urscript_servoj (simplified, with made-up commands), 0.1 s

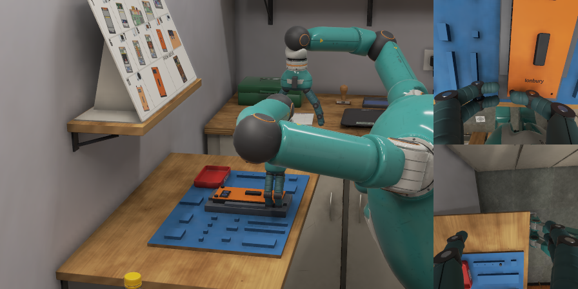R joints -19 116 67 115 -62 97 45, 377 -336 1030, 1 -1 -100, -100 0 -1, 126, tips 0 -75 146, 12 74 147, -12 74 147. L joints 124 64 -78 131 -74 84 4, 359 97 939, 1 -1 -100, 0 -100 1, 14, tips 0 15 125, 12 -17 130, -12 -17 130. Torso joints 394. Base. Camera 89 1681 1602, 24 -92 -30, -97 -25 -2
right: servoj([-0.3264, 2.0282, 1.1651, 2.0077, -1.0901, 1.6988, 0.7797])
right: rq_move(0)
right: set_thumb([0.000, -0.075, 0.146])
right: set_index([0.012, 0.074, 0.147])
right: set_middle([-0.012, 0.074, 0.147])
left: servoj([2.1602, 1.1205, -1.3596, 2.2840, -1.2917, 1.4591, 0.0619])
left: rq_move(226)
left: set_thumb([0.000, 0.015, 0.125])
left: set_index([0.012, -0.017, 0.130])
left: set_middle([-0.012, -0.017, 0.130])
set_torso([0.394])
set_base([0.000, 0.000, 0.0000])

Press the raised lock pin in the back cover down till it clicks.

right: servoj([-0.3255, 2.0319, 1.1658, 2.0032, -1.0888, 1.6996, 0.7793])
left: servoj([2.1501, 1.1142, -1.3750, 2.2854, -1.3048, 1.4619, 0.0651])
left: rq_move(209)
left: set_thumb([0.000, 0.023, 0.135])
set_base([0.000, 0.000, 0.0001])
